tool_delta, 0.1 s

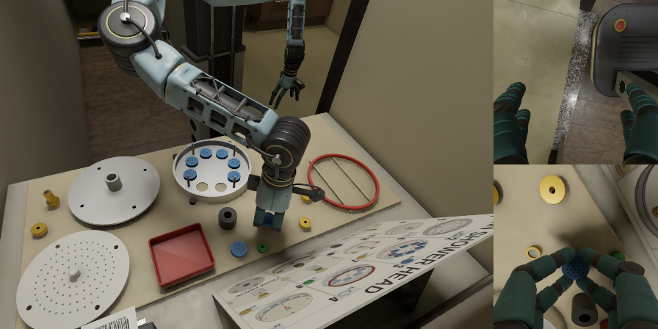R 88 515 328, 1 100 0, -21 0 -98, 3, tips 20 -8 128, 19 12 130, -19 8 129, -19 -11 130. L 232 719 1095, 0 100 0, -80 0 -59, 112, tips 19 66 131, 19 -66 131, -19 -66 131, -19 66 131. Base. Camera 1358, 6 73 68, 100 -8 0

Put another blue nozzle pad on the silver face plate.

R481493475500500501497t499505498i500486494m500491496r500514493 L500500500500500500500 B500500500
